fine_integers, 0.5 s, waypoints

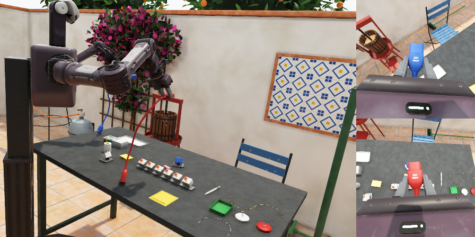R 557 -177 445, 58 27 -77, 57 -81 14, 33. L 517 475 459, 77 7 -63, -9 -97 -21, 33. Base. Camera 69 -1440 660, 39 89 -23, 92 -38 11
55731,-17667,44538,-27300,-9330,-10331,3279,51659,47457,45881,-26940,2599,-12594,3288,0,0,0

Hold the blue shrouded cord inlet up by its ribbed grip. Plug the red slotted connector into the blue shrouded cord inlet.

54465,-6478,49191,-23714,-16074,-9522,0,51676,34538,49246,-26467,11171,-12867,0,-6,-7,1
